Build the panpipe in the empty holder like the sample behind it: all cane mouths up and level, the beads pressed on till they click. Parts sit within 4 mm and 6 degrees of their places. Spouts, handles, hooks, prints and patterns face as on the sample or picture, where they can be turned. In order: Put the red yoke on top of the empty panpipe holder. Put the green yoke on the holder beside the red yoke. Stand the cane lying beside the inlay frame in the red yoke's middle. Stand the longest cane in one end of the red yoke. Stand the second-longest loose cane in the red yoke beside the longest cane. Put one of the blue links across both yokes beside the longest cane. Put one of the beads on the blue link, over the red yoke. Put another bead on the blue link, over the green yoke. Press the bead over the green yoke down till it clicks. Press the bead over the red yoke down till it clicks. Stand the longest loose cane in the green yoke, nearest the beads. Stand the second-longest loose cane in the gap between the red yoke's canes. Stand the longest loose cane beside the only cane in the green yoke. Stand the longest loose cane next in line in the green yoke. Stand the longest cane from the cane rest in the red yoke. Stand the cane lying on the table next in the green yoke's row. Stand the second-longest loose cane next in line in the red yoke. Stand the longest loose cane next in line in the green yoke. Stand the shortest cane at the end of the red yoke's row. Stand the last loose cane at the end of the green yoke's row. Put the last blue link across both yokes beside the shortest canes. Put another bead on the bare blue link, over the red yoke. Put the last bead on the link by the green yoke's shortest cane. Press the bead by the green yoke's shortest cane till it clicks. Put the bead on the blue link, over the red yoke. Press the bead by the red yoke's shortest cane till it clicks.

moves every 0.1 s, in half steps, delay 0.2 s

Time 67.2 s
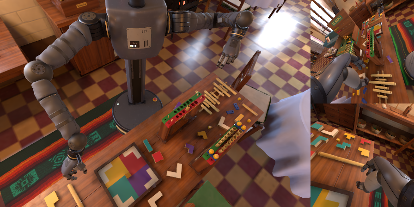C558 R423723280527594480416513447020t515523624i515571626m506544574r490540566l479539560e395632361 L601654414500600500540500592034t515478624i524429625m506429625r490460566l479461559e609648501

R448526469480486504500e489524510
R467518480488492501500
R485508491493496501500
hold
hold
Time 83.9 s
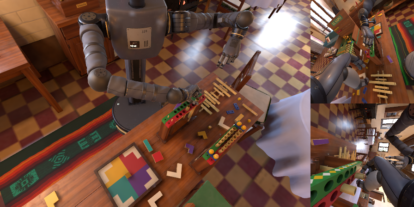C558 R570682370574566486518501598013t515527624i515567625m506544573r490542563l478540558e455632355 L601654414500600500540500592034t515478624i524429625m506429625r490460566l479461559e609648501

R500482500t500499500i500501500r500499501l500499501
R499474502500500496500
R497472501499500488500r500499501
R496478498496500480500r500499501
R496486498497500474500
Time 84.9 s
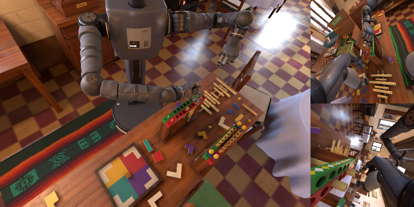C558 R569674370587546484518500598015t515526624i515568625m506544574r490540566l478539560e447638354 L601654414500600500540500592034t515478624i524429625m506429625r490460566l479461559e609648501

hold
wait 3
R499508502498498499500
R499514502
R499522502
R499526502
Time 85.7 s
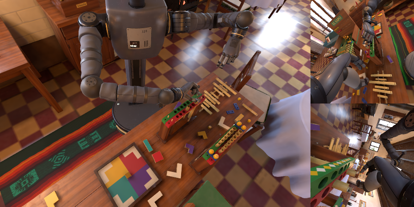C558 R569674370589542484517500599015t515526624i515568625m506544574r490540566l478539560e446643354 L601654414500600500540500592034t515478624i524429625m506429625r490460566l479461559e609648501

R499526502
R498522499t500503500i500497500
R498518499t500504500
R499512497i500496500
R500506500t500501500i500496500
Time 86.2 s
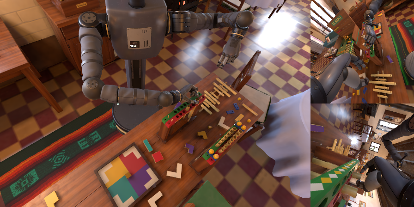C558 R569680370589542485517500599014t515527624i515567625m506544574r490540566l478539560e446647355 L601654414500600500540500592034t515478624i524429625m506429625r490460566l479461559e609648501

Rt500498500i500496500
Ri500496500
R500502500i500496500
Ri500496500
Ri500496500
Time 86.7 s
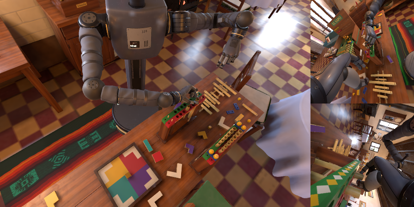C558 R569681370589542485517500599010t515527624i515561625m506544574r490540566l478539560e446648355 L601654414500600500540500592034t515478624i524429625m506429625r490460566l479461559e609648501

Rt500504499i500497499
R500500500t501510498i501493497m500500497r500501498l501501498
R500496500t501515496i502488495r500500497
R500494500m500500497l501501497
Ri502488496m500500497r500500497
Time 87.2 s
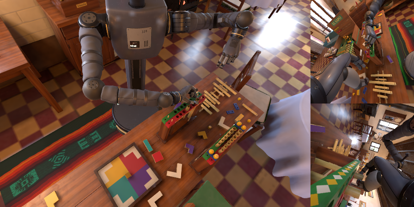C558 R569681370589542485517500599008t515528624i516558625m506544573r490541565l479539559e446648355 L601654414500600500540500592034t515478624i524429625m506429625r490460566l479461559e609648501

R498498499m500500497r500500497l500500498
Rm500500497r500500497l500500498
hold
Ri502487495m500500497r500500497l500501498
hold
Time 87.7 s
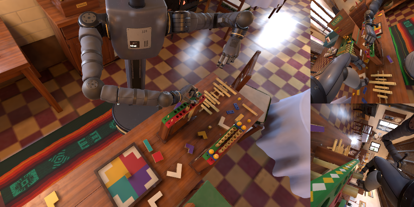C558 R569680370589542485517500599007t515529624i516558625m506544568r491540560l479540555e446647355 L601654414500600500540500592034t515478624i524429625m506429625r490460566l479461559e609648501

R500502500502500501500m500500497r499501498l500501498
R501504498504500502500
R503502499503500504500m500500497r500501499l500501498
R502502501503500504500
R500502500r500501499
